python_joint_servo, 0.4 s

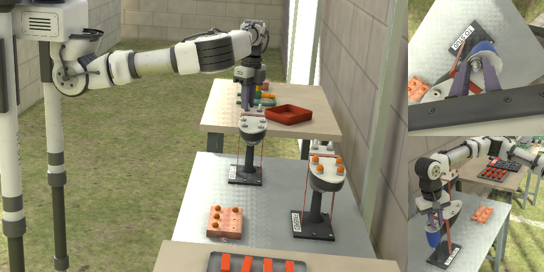R joints 12 103 -90 93 104 -90 113, 675 315 911, -1 0 -100, 52 85 0, 22. Torso joints 564. Base. Camera 694 -1419 1390, -8 94 -32, 99 10 5
arm.servo_j([0.205, 1.804, -1.563, 1.631, 1.810, -1.563, 1.975])
arm.gripper.move(0.022)
torso.move(0.564)
base.move(0.000, 0.000, 0.000)

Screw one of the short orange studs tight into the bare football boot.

arm.servo_j([0.237, 1.816, -1.526, 1.662, 1.801, -1.569, 1.884])
arm.gripper.move(0.029)
